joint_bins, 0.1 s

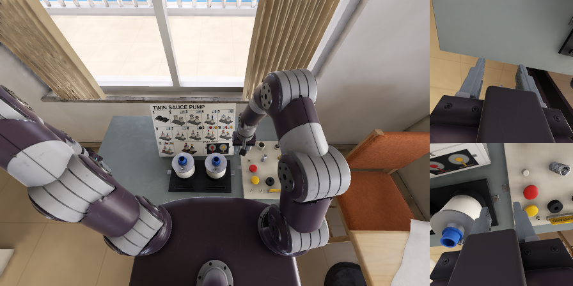R joints -11 27 33 99 1 22 10, 410 -121 156, -1 0 -100, 0 -100 0, 40. L joints 53 26 15 113 0 27 -51, 274 467 214, -1 -1 -100, 2 -100 1, 54. Torso joints 810. Base. Head 0 58. Camera 11 2 863, 53 0 -85, 0 -100 0

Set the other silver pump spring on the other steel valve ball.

140 134 129 124 128 125 116 109 128 128 128 128 128 128 128 146 128 128 128 128 128 128
